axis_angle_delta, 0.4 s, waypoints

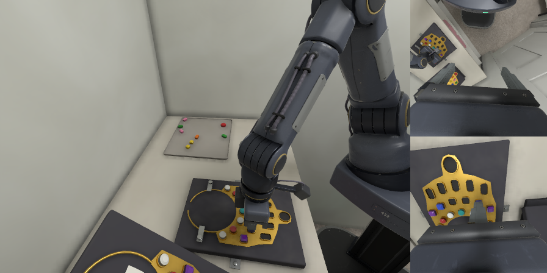R 463 -282 48, 0 0 -100, 76 65 0, 0. L 376 31 467, 0 0 -100, 0 100 0, 110. Base. Camera 722 -117 518, -50 -65 -57, -77 64 -5

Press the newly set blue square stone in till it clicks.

right position: 0.0 0.0 -1.2; gripper: 0.0
left position: 0.0 0.0 0.0
base: 0.0 0.0 0.0
